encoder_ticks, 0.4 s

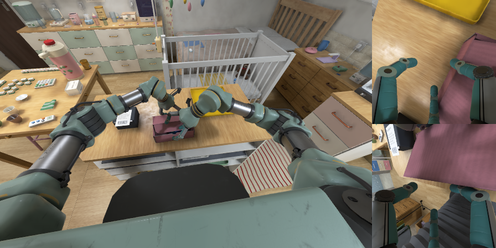R joints 56 35 -64 117 -130 80 -7, 442 -6 136, 8 62 -78, -52 -64 -56, 75, tips 0 -46 147, 37 23 147, -40 23 147. L joints 71 14 -80 73 -140 79 -89, 633 -5 71, 31 -25 -92, -58 -81 3, 76, tips 0 45 146, 40 -23 147, -41 -23 146. Torso joints 417. Base. Camera 100 -12 624, 59 -9 -80, -14 -99 0
2688,2441,1318,3377,574,2961,1966,75,0,-46,147,37,23,147,-40,23,147,2851,2204,1134,2873,460,2943,1040,76,0,45,146,40,-23,147,-41,-23,146,417,0,0,2048

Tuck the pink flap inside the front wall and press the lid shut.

2606,2440,1379,3437,425,2938,2207,79,0,-46,147,46,21,147,-40,23,147,2849,2204,1133,2874,458,2943,1043,77,0,47,146,40,-23,147,-41,-21,146,417,0,0,2048
